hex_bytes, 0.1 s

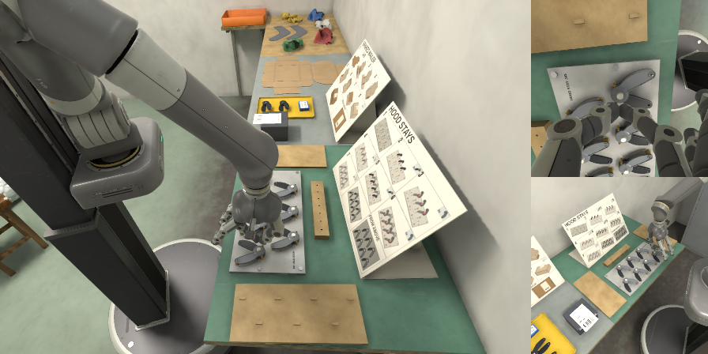R -52 604 419, -4 100 0, -98 -4 18, 0, tips 0 -11 176, 30 108 170, 0 7 178, -30 108 169. Base. Camera 1485, -4 68 73, 100 6 0

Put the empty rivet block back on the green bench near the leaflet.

7B07E87BC8087E49C7FFF80080E7FA8007E780B8007F27F98007E680C800800800
